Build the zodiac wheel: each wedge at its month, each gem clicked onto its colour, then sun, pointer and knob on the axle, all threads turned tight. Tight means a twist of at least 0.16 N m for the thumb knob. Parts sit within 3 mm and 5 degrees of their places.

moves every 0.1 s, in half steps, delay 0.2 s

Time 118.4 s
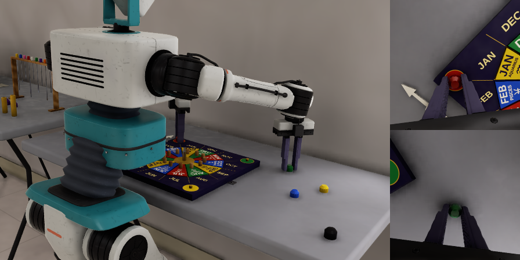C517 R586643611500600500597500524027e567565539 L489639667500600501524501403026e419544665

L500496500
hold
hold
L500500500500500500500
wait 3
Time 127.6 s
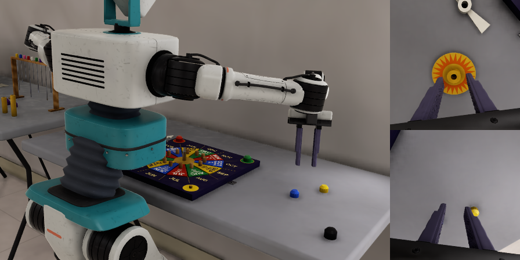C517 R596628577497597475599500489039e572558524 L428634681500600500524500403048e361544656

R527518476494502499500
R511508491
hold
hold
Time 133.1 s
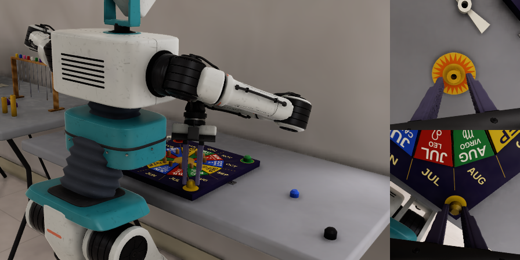C517 R501636555499595469600501500026e566572538 L428634681500600500524500403048e361544656

hold
hold
R500504500
R500510500
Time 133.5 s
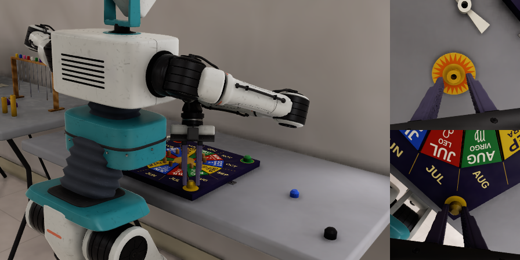C517 R501636555501595469600501506026e565572539 L428634681500600500524500403048e361544656

R500514500
R500518500
R500522500
R500524500
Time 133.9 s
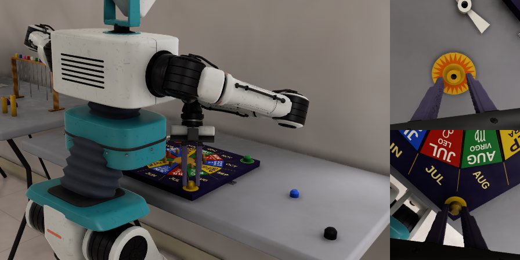C517 R501636555502595468600500506026e565572539 L428634681500600500524500403048e361544656

R500524500
hold
hold
hold
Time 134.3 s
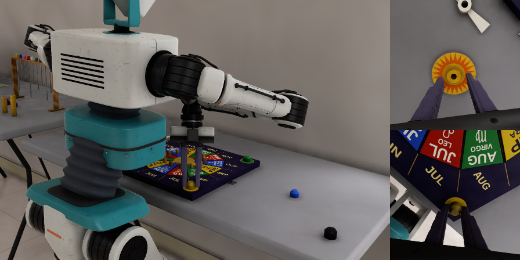C517 R501637555502595468600500507026e565573539 L428634681500600500524500403048e361544656

R502512499
R502504499
R500498500
R500496500
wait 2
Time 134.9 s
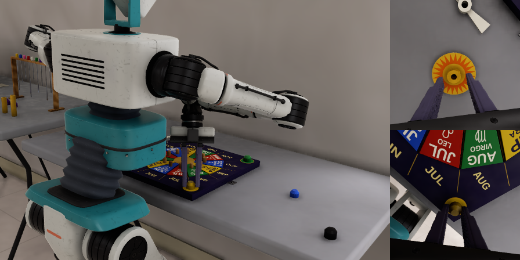C517 R501637555501595469600501506026e565573539 L428634681500600500524500403048e361544656

R500500500
hold
hold
hold
R500500500500500500513
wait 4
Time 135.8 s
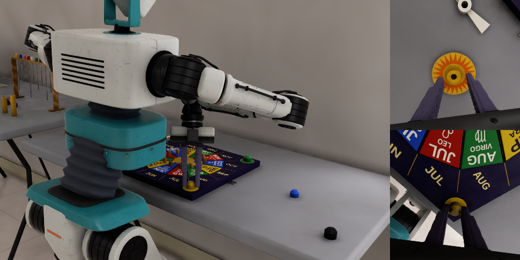C517 R501637555501595468600501506028e565573539 L428634681500600500524500403048e361544656

hold
hold
R500492500
R503480500
R512466506504498499500
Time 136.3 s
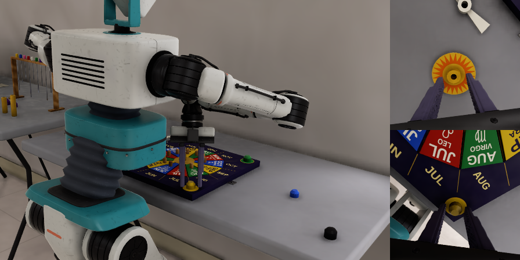C517 R501637555501595469600501506039e565572539 L428634681500600500524500403048e361544656

R526454513508498501500e519444485
R551458523514496502500e528432455
R577472533518494501500
R593488534521494501500
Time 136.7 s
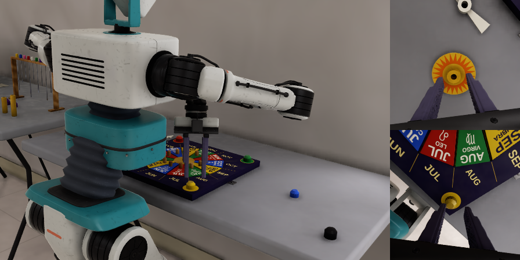C517 R507628558501597475600501508039e569562534 L428634681500600500524500403048e361544656

R599498532521494501500
R601502525521494501500
R600502520521494501500
R600500513521494501500
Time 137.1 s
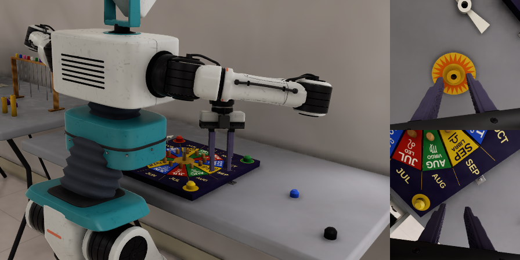C517 R528627565501600491599501512039e572557511 L428634681500600500524500403048e361544656

R599500509522494503500
R598500502521494504500
R600500495520494502500
R598502489521494501500
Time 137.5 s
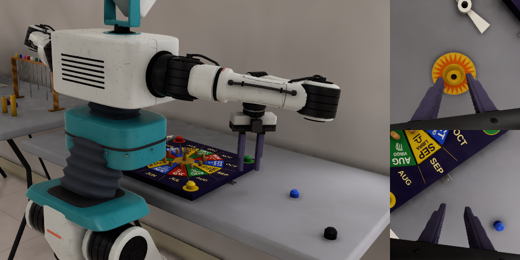C517 R550627567498600506599501517039e568554490 L428634681500600500524500403048e361544656

R596506483522492503500
R592518478521492504500
R584528477520494502500
R560528483517496502500
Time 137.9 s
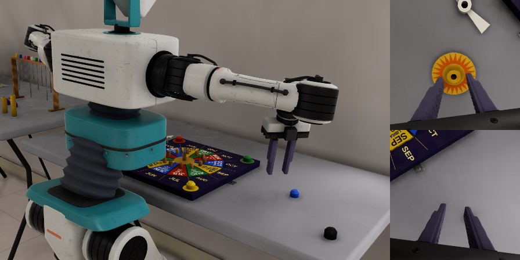C517 R571628563494597522598501522039e562551475 L428634681500600500524500403048e361544656

R533518490511498501500
R512510496
hold
hold
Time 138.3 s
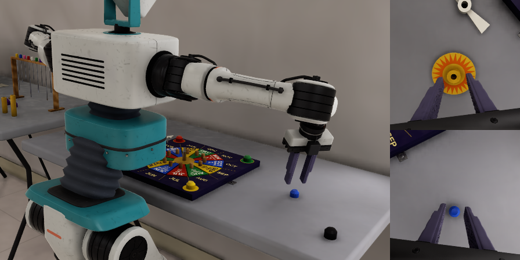C517 R579633561492595530597500523039e560551472 L428634681500600500524500403048e361544656

R500500500
hold
R500508500
R499520498
R499530498
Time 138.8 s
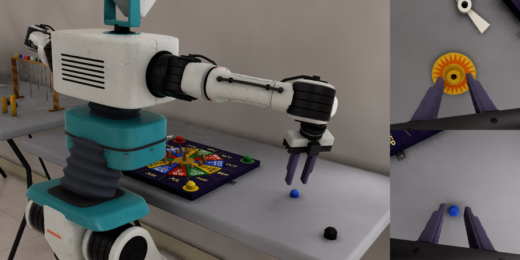C517 R579633561493595530597500523039e560551472 L428634681500600500524500403048e361544656

R498534501
R498530501
R500524500500498500461
R500514500
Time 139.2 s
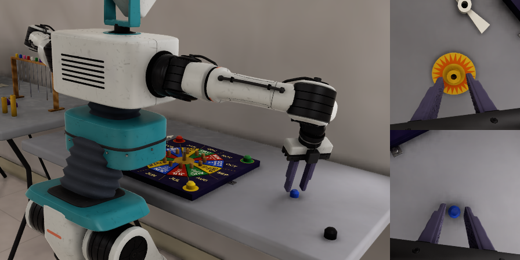C517 R579640560492595530597500523039e561552473 L428634681500600500524500403048e361544656

hold
hold
hold
hold
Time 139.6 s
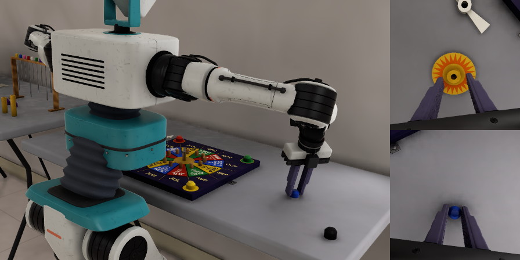C517 R579642560492595530597500524027e561552474 L428634681500600500524500403048e361544656

hold
R494492502500496500500
R481480505500490500500
R454458516500480500500
R427442524500472500500
R411448529500466500500
R402464531500464500500
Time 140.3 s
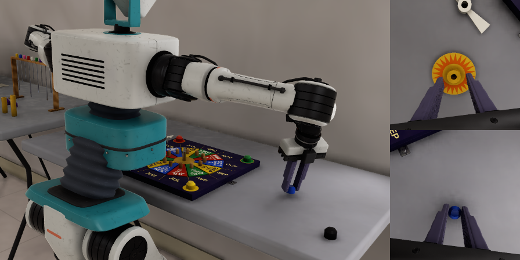C517 R574637562490595529595500532027e561552473 L428634681500600500524500403048e361544656

R399482534500466503500
R398494532500466503500
R398500532500464500500e526512553
R399500534500464500500
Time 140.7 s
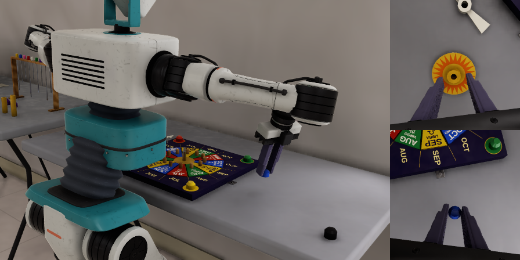C517 R551629570482595525582500557027e564554480 L428634681500600500524500403048e361544656

R401500532501466502500
R399500531500466503500
R399500531501466502500
R401500532500466500500
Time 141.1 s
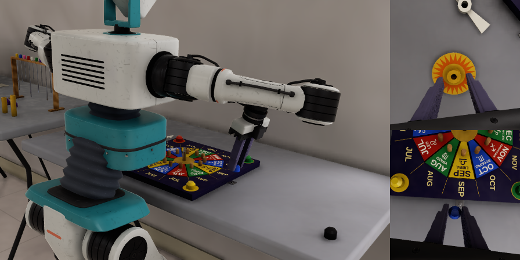C517 R529629576477595520564500577027e570557495 L428634681500600500524500403048e361544656

R399500531500466500500
R402500531501466502500
R402500531501466502500
R401500529500464500500e480516620
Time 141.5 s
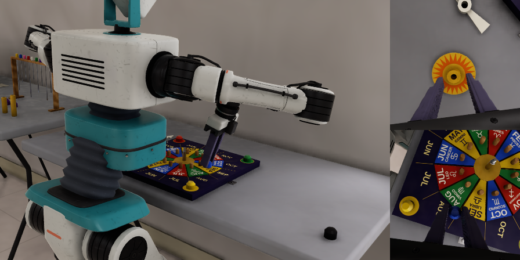C517 R507629583473595513542500591027e572563519 L428634681500600500524500403048e361544656

R399498531500464500500e470508623
R402498531501466502500
R402500531500466503500
R402500531501466502500
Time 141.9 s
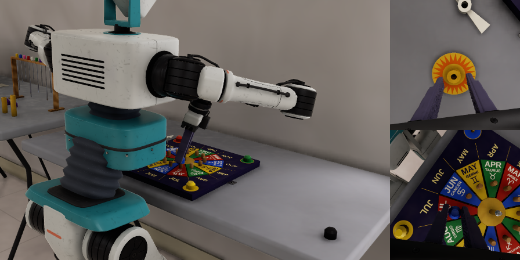C517 R486629590470595505516500599027e565566545 L428634681500600500524500403048e361544656

R401500529501466502500
R401498529501466502500
R402500531501466502500
R405504531501466502500
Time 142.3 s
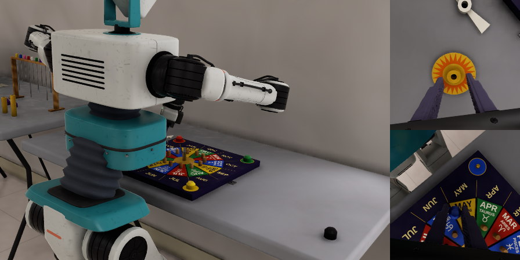C517 R464629597469595496490501600027e549568567 L428634681500600500524500403048e361544656

R410510528500466500500
R422518523501468502500
R447516516501478502500
R472512509501488502500
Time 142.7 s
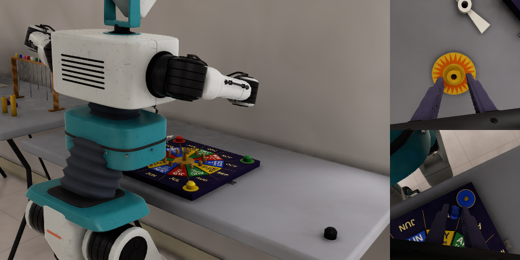C517 R444630603472595488465501594027e530569582 L428634681500600500524500403048e361544656

R490506503503494500500
hold
hold
hold
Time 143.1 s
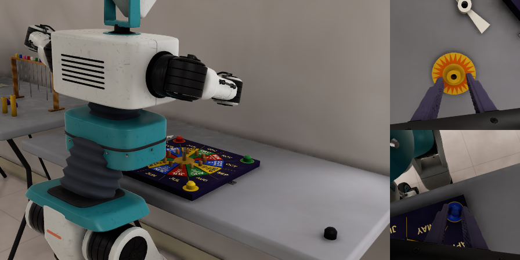C517 R439633605472595486456500590027e526570584 L428634681500600500524500403048e361544656

R501504502 L501510502
R502508503 L501518504
R501510502 L501526504
R500508500500502500500 L501530502
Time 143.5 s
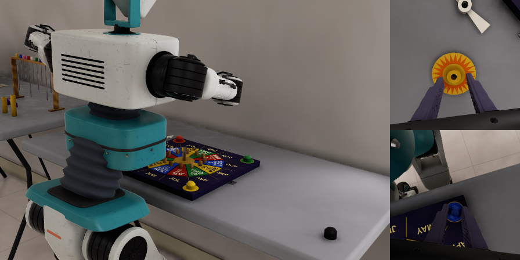C517 R439633605472595487456500590027e526570583 L428635681500600500524500403048e361544656

R500506500500516500500 L500526500
R501504502498530501500 L500518500500500500460
R498504501498536501500 L500510500500500500460
R498506501500536500500 L500504500502500499460
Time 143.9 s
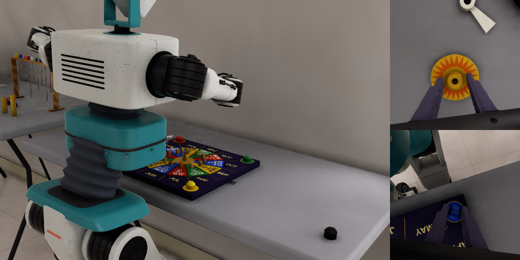C517 R439635605471595489464500593027e528571582 L428641681500600500524500403048e363546657

R501504502500536500500 L500502500502500499460
R501502502500534500500 L500500500500500500490
R501502502500522500500 L500500500500500500490
R500500500 L500500500500500500490
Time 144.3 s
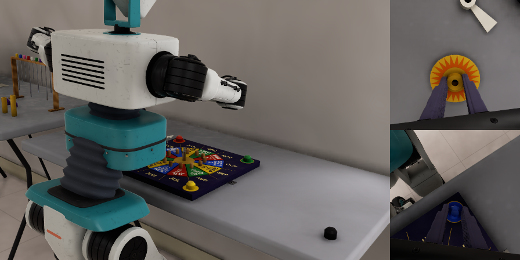C517 R439636605469595497490500600027e530572581 L428642681500600500524500403031e363546657

hold
hold
hold
hold
R500506500
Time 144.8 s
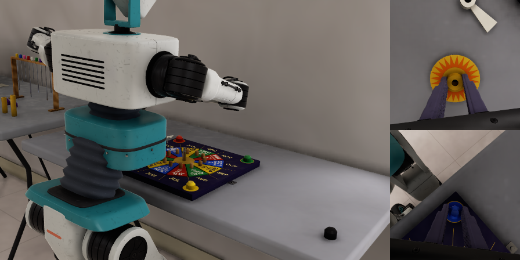C517 R439636605469595499497500600027e530572580 L428642681500600500524500403031e363546657

R500512500
R500518500
R502526499
R503530500
R503534500
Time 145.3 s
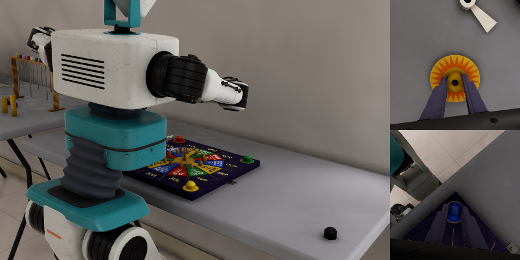C517 R439637605468595499497500600027e531573580 L428642681500600500524500403031e363546657

R503534500499500496500
hold
hold
hold
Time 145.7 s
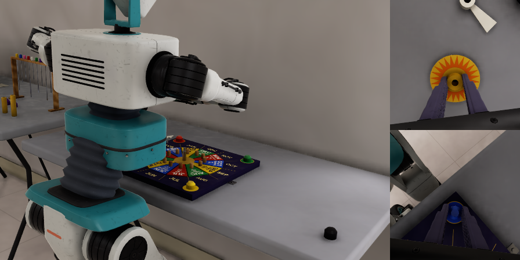C517 R439638605468595499496500600027e530573580 L428642681500600500524500403031e363546657

R503516500
R503504500
R503500500
R503496500
hold
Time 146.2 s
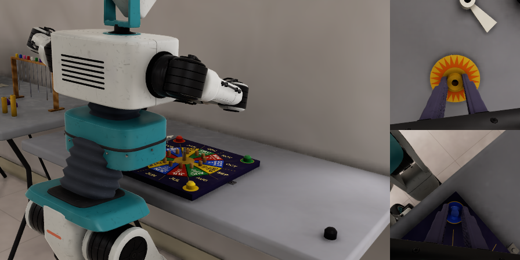C517 R439638605468595499496500600027e530573580 L428642681500600500524500403031e363546657

hold
R500500500500500500500
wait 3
R500500500500500500512
hold
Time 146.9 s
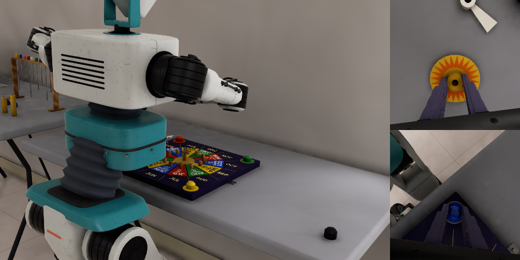C517 R439638605469595499496500600027e530573580 L428642681500600500524500403031e363546657

hold
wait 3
R502498499 L500498500
R502488499 L500488500
R503478500 L500470500
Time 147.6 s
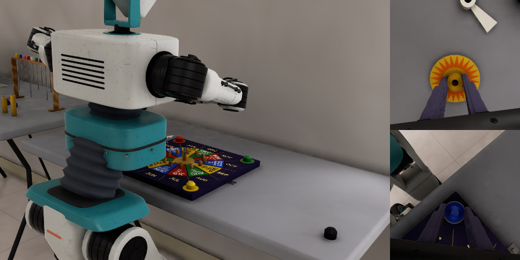C517 R439638605469595499497500600039e530573580 L428642681500600500524500403031e363546657

R503468500 L502442499
R512466499499500498506 L507422492
R532476492 L521418478
R556488484500498497500 L537432463
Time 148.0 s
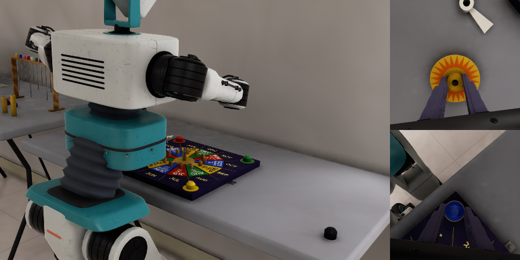C517 R439632605469595499496500600039e531570581 L428633681500600500524500403031e360544656

R585498476501498494500 L555458444
R603502470501496494500 L567482430e551476523
R608502466501496494500 L572496423e561474526
R606500463498498494500 L573500425e568478525
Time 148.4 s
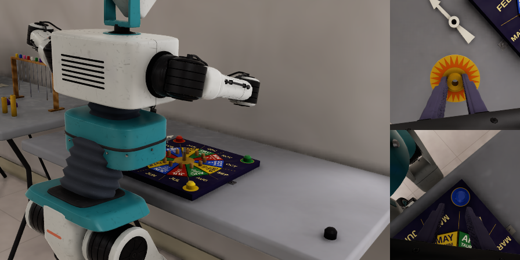C517 R454630601472596499495500600045e545567572 L438620671500600500524500403031e367540659

R603500460498498494500 L572502423
R605502458499496493500 L570500424
R603502457499496493500 L572500426
R601502454499498493500 L572500426e593484511
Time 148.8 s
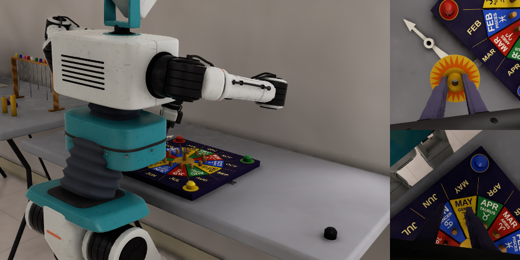C517 R477630593475597498493500600045e561564555 L453620655500600500524501403031e383535664

R600500452501498494500 L573500425e596484506
R597500449499496496500 L573498425e600488498
R596502447498496494500 L570500424e598490492
R595502446499496493500 L572500426
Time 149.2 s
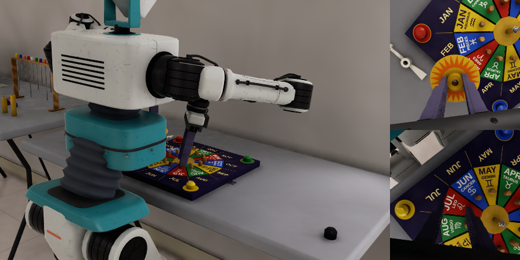C517 R499630583479598499491499600045e570561531 L469620638500600500524500403031e405532665

R592500443499498493500 L573500425
R591500441499498493500 L570504427
R590500440 L564508432
R589500438501496494500 L552510444e569506471
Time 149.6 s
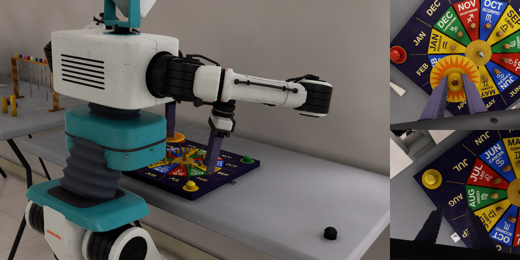C517 R519630571483599498489500599045e572557507 L485620622499600500524500403031e427532660

R588502434499496493500 L534508466e542502479
R586502432499496493500 L516506485e518502491
R584500432499498493500 L505504496e505500496
R581500429499498493500
